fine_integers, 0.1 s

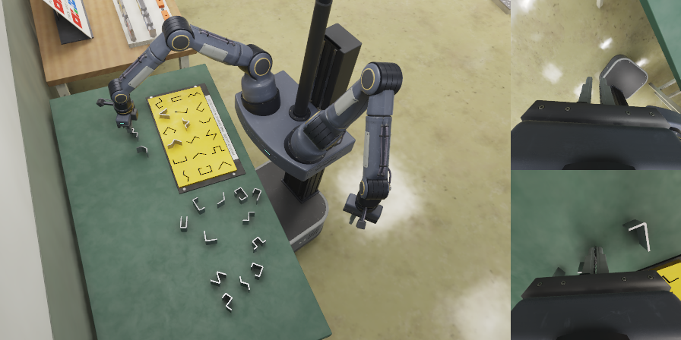R 554 -363 25, 0 0 -100, -62 -78 0, 2. L 151 499 146, 0 0 -100, 48 -88 0, 13. Base. Camera 871 778 1457, -36 -41 -84, -80 60 6
55359,-36297,2536,-29645,10393,-51,232,15055,49857,14595,30407,7839,40,1318,0,0,0

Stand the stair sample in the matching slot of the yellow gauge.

55352,-36285,2914,-29647,10394,-52,50,15056,49863,14591,30407,7838,40,1318,17,-4,0
